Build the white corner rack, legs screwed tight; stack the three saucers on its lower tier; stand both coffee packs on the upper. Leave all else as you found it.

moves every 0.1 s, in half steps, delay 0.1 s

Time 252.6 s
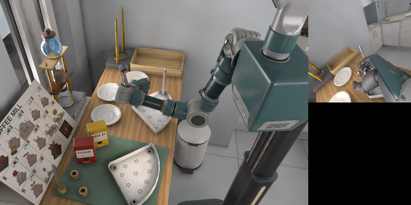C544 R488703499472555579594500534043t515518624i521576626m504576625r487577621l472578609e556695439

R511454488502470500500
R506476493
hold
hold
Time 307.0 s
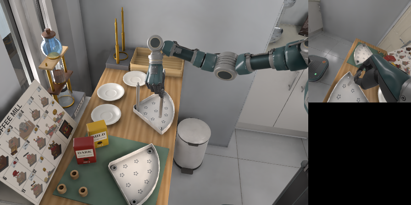C544 R518698471525597492470500404005t516532624i517557625m506545563r490543556l478542551e587661477

R505500495500542500500
R505498497500538500500
R505498497500530500500
R504498499500516500500
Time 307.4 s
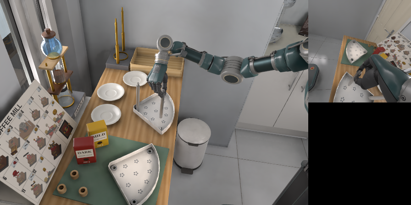C544 R519698471521597485442500419005t516532624i517557625m506545563r490543556l478542551e597669478

hold
hold
R503502480
R505504464
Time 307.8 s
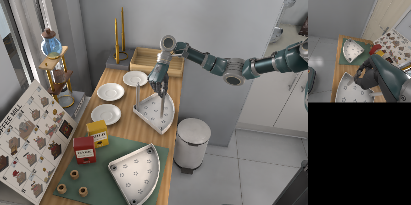C544 R519698471520597484438500421005t516532624i517557625m506545563r490543556l478542551e598670478

R506508452500500500500
R504508453
R503514464
R503516480
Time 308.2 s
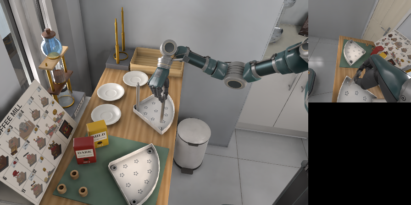C544 R519700462520597484438500421005t516532624i517557625m506545563r490543556l478542551e599674475

R504512491
hold
hold
hold
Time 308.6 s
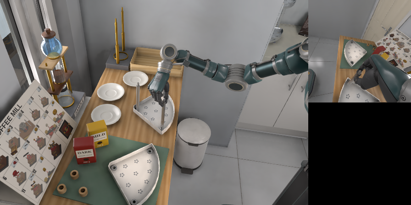C544 R520703461521597484438500421005t516532624i517557625m506545563r490543556l478542551e600674474

R501498496
R499502496
R499506496
R501508496
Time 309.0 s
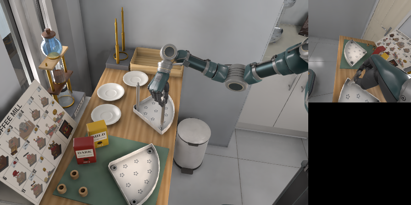C544 R519703460520597484438500421005t516532624i517557625m506545563r490543556l478542551e599674474

R503508497
R504510499
R502510499
R502510499
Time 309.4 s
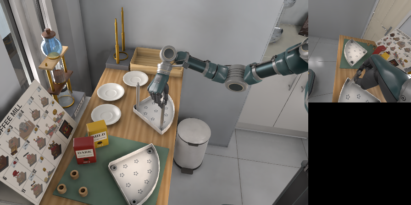C544 R519705460521597484438500421005t516532624i517557625m506545563r490543556l478542551e600675474

R503508497500500500500
R503508497
R502506499
R500506498t502516495i502486495
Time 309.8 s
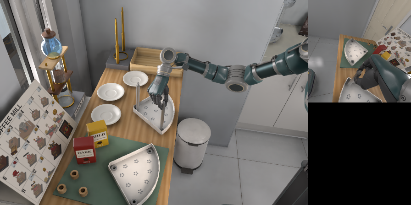C544 R519707460521596484438500421005t516532624i517557625m506545563r490543556l478542551e600675473

R500508498
R500498498
R502498499
hold
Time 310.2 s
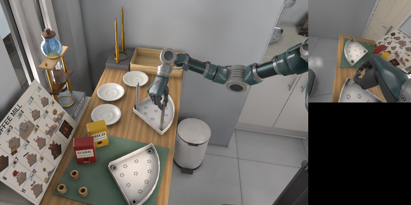C544 R519707460520596484438500421005t517532624i517557626m506545563r490543556l478542551e600675473

hold
hold
hold
R502498499500522500500
R504498501500546500500
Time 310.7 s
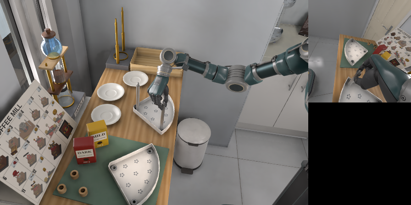C544 R519707460521596484438500421005t517532624i517557626m506545563r490543556l478542551e600675473

R507498504500576498500
R507500504500598498500e578556468
R509500504502612499500e579560448
R510500502502614500500e568556429
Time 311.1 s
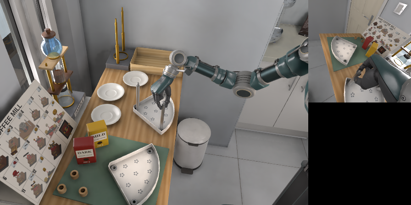C544 R519707461512596476409500458004t517532624i517557626m506545563r490543556l478542551e612683470

R510502501500614498500e547548411
R511502499500614498500e530536413
R509502498501616496500e519518449
R509502496502614499500e503502488
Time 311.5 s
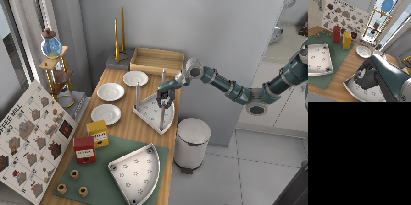C544 R520707461491596475406500535004t516532624i517558626m506545563r490543556l478542551e623693454

R509502496502614499500e477494502
R508502494502614499500e449488497
R504502493502616499500e424480483
R504500493502616499500e412478449
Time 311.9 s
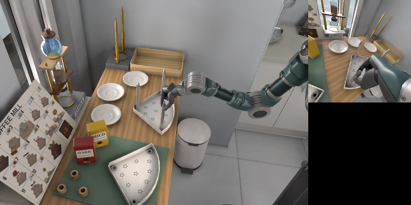C544 R521707461476596489459500591004t517532624i517557626m506545563r490543556l478542551e620693452

R504500491500614498500e407474421
R502500490499614498500e402464392
R500500492499614498500e398444358
R501502488500612498500e394420349
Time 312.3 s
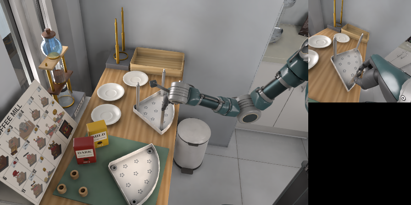C544 R521707461475596510537500593005t516531624i517557626m506545563r490543556l478542551e602688438

R502502486501596496500e402406382
R499502487501576496500e418410432
R501502490500544498500e450442471
R502502492500518500500e480474491
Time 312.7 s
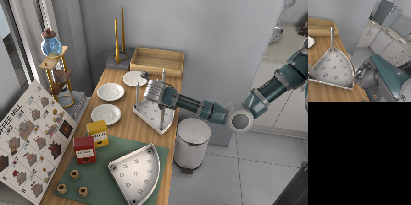C544 R521707460489597524589499545004t517532624i517557626m506545563r490543556l478542551e582669413

hold
R503502495t499515495i502485494
hold
hold
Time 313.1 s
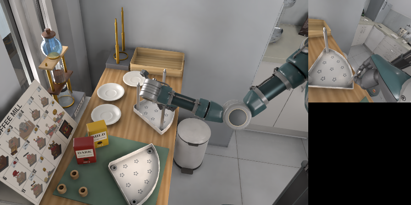C544 R521707460490596524591499541004t518532624i517557626m506545563r490543556l478542551e581668412

hold
R500502498t499511497i501489496
R500502500498492500500t500503499i500497499
R501502502498472501500t500499500i500501500e525532517
R503502505498446501500t500498500i500501500e551562534
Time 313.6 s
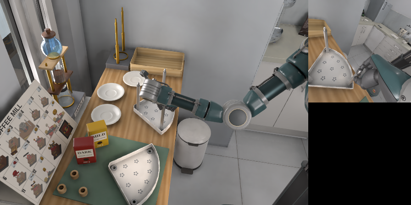C544 R521707460490597523590499544005t518532624i516559626m506545563r490543556l478542551e583670413

R504500509500418502500t499497500i500501499e578586565
R501498511500398502500t500497500i500501499e593588604
R502498509500388502500t499496500i500505499m500500502r500499502l500499501e599576637
R503500505500386502500t498498500i499506500m500498504r500499504l500498503e596554632
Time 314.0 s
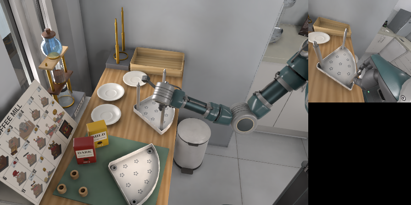C544 R521707460479597515559500581009t518529624i516561625m506545563r490543556l478542551e595683424

R503500505500386502500i499504500m500498508r500497504l501498506
R501498504500388502500m500499504r500499506l501499503e587518613
R499494506500388502500m500500502r500499503l500500502
R496494507500388502500m500500502r500500502l500500502e567486624
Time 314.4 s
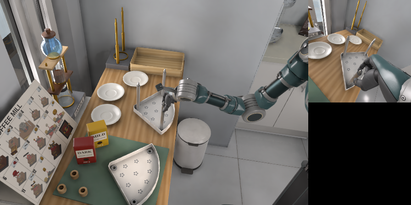C544 R521708460476597494475500597012t516527624i515566625m506543569r490540561l479540556e618692454

R496494507498388501500m500500502r500500502e558472622
R495494505498388501500m500500502e542456620
R493492502497386503500m500500502r500500502l500500502
R493492502497388503500m500500502r500500502
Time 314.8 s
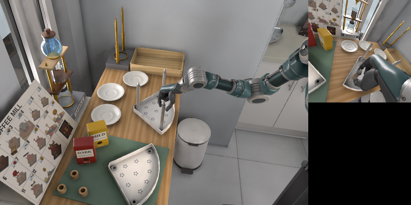C544 R521708460487597480419501559012t516527624i515566625m507543570r490540564l478540557e625687472

R493492504497388503500m500500502r500500502
R491492502497388503500m500500502l501499501e456438559
R492492500497388503500m500500502e433450528
R493492496497392503500e415460503
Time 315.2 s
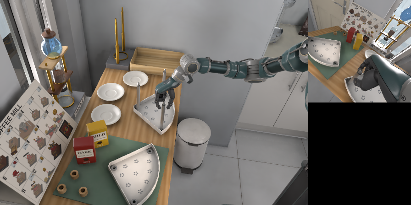C544 R521708460506597475401502485012t516527624i515566625m507543573r490540566l478540559e622674489

R495490497497404503500e412466488
R497492495497422503500e420472482
R499494496500452502500
hold
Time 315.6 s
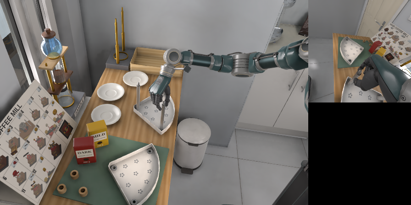C544 R520707460519596482432500427012t516527624i515566625m507543574r490540566l479539560e606667488

hold
hold
hold
hold
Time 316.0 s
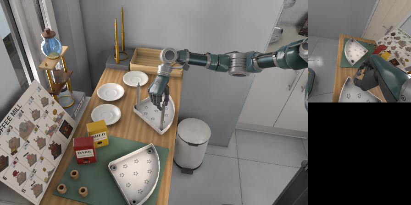C544 R520707460521597484438500421012t516527624i515566625m507543574r490540566l479539560e603666487

hold
R500500498
hold
hold
R502498499
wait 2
R503498497t499504500i500496500
R503498495
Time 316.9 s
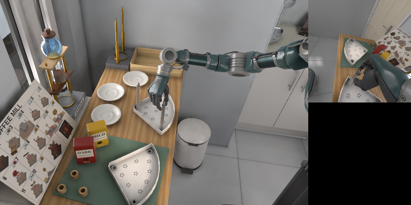C544 R520707461521597484438500421012t516527624i515566625m507543574r490540566l479539560e603666487

Rt499504500i500496500
Rt500504500i500496500
Rt500504500i500496500
Rt500499500i500496500
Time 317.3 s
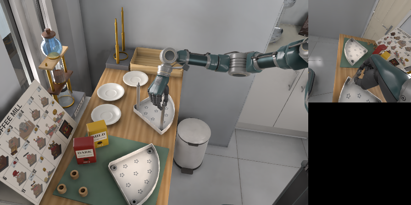C544 R520707460521597484438500421006t515531624i515561625m507543574r490540566l479539560e603666487

Rt500501500i500499500
Rt501506498i501494498m500500499r500500499l500500499
Rt502513496i502489496m500500497r500500497l500500497
R502500499500504500500t502517495i503486495
R504498499500522500500m500500497r500500497l501500497
